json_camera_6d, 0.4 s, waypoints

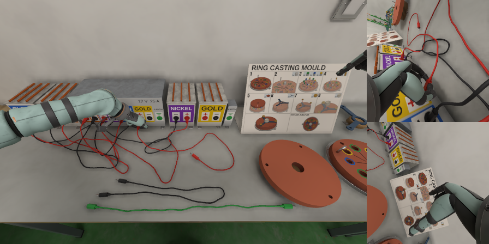R 409 -91 317, 27 59 76, -36 -67 65, 61, tips 13 -11 103, 13 89 104, 5 37 63. L -196 24 616, -18 36 92, -98 -15 -14, 2, tips 15 -29 90, 15 -48 91, 5 -38 52. Base. Head 0 34. Camera 506, 0 -70 -72
{"right": {"position": [0.409, -0.091, 0.317], "rotation": [-0.890, 0.454, -0.031, -0.363, -0.668, 0.650], "gripper": 0.061, "thumb": [0.013, -0.011, 0.103], "index": [0.013, 0.089, 0.104], "middle": [0.005, 0.037, 0.063]}, "left": {"position": [-0.196, 0.024, 0.616], "rotation": [-0.085, 0.922, -0.377, -0.979, -0.148, -0.140], "gripper": 0.002, "thumb": [0.015, -0.029, 0.090], "index": [0.015, -0.048, 0.091], "middle": [0.005, -0.038, 0.052]}, "base": [0.000, 0.000, 0.000], "head": [0.000, 0.600]}

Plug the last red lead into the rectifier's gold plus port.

{"right": {"position": [0.409, -0.091, 0.316], "rotation": [-0.890, 0.454, -0.031, -0.363, -0.668, 0.649], "gripper": 0.060, "thumb": [0.013, -0.010, 0.103], "index": [0.013, 0.089, 0.104], "middle": [0.005, 0.036, 0.063]}, "left": {"position": [-0.196, 0.012, 0.628], "rotation": [-0.086, 0.922, -0.378, -0.979, -0.149, -0.141], "gripper": 0.000, "thumb": [0.016, -0.036, 0.087], "index": [0.017, -0.042, 0.088], "middle": [0.005, -0.038, 0.052]}, "base": [0.000, 0.000, 0.000], "head": [0.001, 0.600]}
